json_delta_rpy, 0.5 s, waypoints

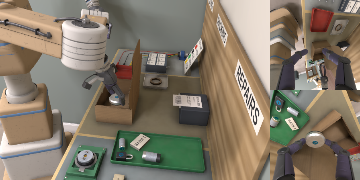R 363 -230 945, 32 11 -94, -32 95 0, 52, tips 0 -34 146, 0 35 146. L 380 191 1010, 14 -50 -85, 92 -24 30, 40, tips 0 29 146, 0 -28 146. Base. Camera 227 -957 1463, 22 80 -55, 96 -26 1

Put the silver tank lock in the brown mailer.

{"right": {"position": {"x": 52.2, "y": 114.1, "z": -13.4}, "rotation": {"roll": 0.0, "pitch": 0.2, "yaw": 2.3}, "grip": 0.30, "thumb": {"thumb_x": 0.0, "thumb_y": 16.6, "thumb_z": -3.9}, "index": {"index_x": 0.0, "index_y": -23.9, "index_z": -6.0}}, "left": {"position": {"x": -0.6, "y": 1.8, "z": -0.4}, "thumb": {"thumb_x": 0.0, "thumb_y": -0.2, "thumb_z": 0.0}, "index": {"index_x": 0.0, "index_y": -0.1, "index_z": -0.1}}, "base": {"forward": -0.1, "left": -0.1, "turn_left": 0.0}}
